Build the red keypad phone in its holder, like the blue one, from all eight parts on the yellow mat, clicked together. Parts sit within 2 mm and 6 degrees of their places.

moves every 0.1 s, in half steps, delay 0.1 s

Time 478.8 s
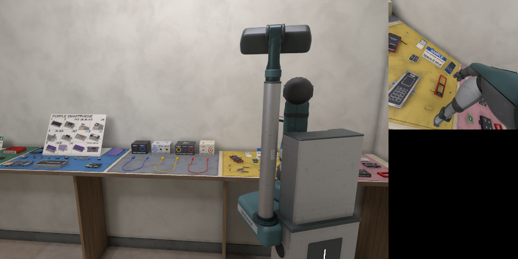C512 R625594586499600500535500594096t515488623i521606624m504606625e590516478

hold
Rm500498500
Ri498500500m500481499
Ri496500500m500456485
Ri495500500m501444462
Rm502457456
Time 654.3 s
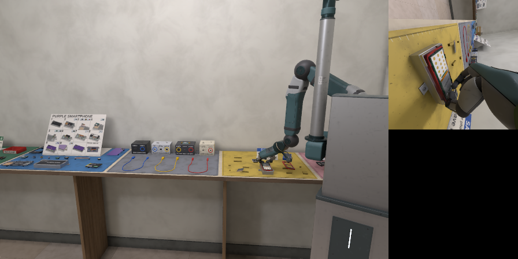C512 R601629608509578562401500515002t516534606i518557608m507545565e632498566

Ri501496498
Rt501502500i500498499
Rt500499500i500501500
Rt500497500i500503500
Rt500494502i499505500
Rt500495500
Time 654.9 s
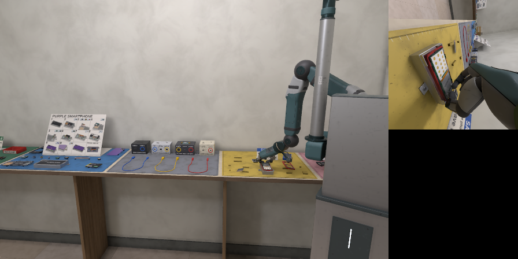C512 R601629608509578562401500515003t516533606i518558608m507545565e632498566

Rt500496501
Rt500500499i499503501
Rt500501500
R500496500i499504502
R500488500
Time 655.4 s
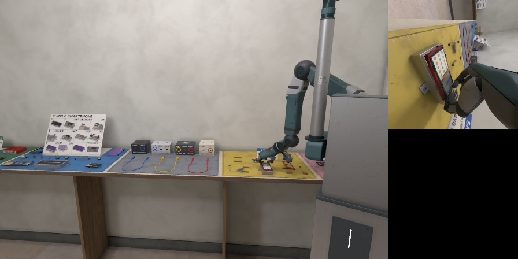C512 R601630608509578562401500515008t516529606i518561607m507545565e632499567

R499478502i500503501
R502468501t501500500i500500499m500499504
R502468501m500499507
R502474501m500499507
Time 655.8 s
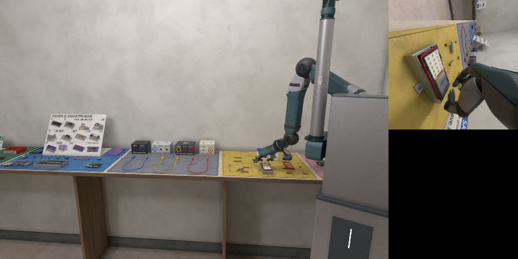C512 R601627608509578562401500515010t516530606i517565609m507545565e633495565

R500484500t501500500m500500505
R500492500m500500503
hold
hold
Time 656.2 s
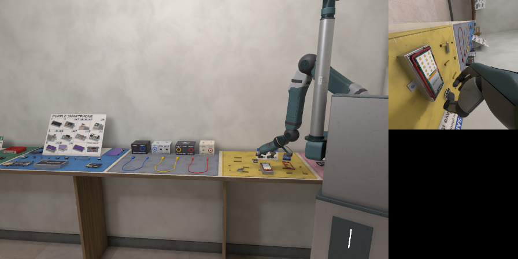C512 R601622608509578562401500515009t517530606i518564608m507544573e635491563

hold
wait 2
R501512498506496500500
R501522496511494499500
R501530496511494499500
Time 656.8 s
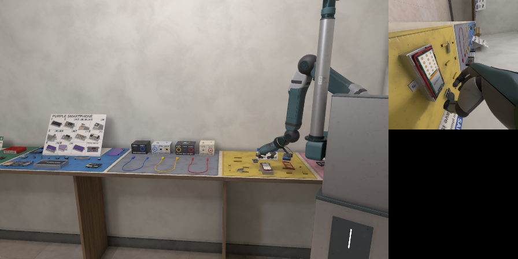C512 R601623608509577563401500514009t517530606i518564608m507544574e635492563

R501530496506496500500
R501524496504498499500
R501516498
R500508500
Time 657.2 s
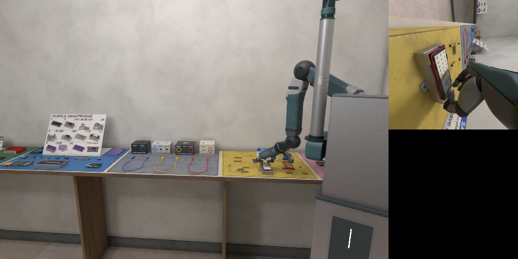C512 R601629607507574567401500510009t517530606i518564608m507544574e631499566

R500504500500500500500
hold
hold
hold
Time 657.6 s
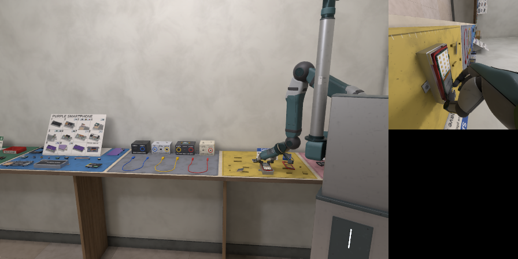C512 R601629607507573567401500510009t517530606i518564608m507544574e631500567

Ri500499500
hold
Rt501505500i501495500
Ri501495500
Rt500504500i501495500
Rt499500500i501495500
